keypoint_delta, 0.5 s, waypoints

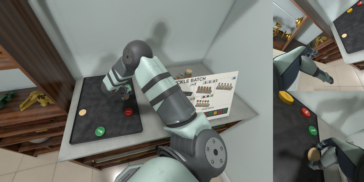R -72 582 463, 0 100 0, 47 0 88, 42, tips 13 7 104, 20 61 105, 5 61 105, -8 34 52. L -381 319 33, 0 100 0, 62 0 -78, 81, tips 13 10 103, 18 -89 104, 3 -89 105, -11 -90 102. Base. Head -39 49. Camera 640, 0 75 66, 100 0 0

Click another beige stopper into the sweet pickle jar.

R582435568496500519502500479t500505500i500498500m500497499r500501498 L501500501499500499499500499 B500500500 E500500
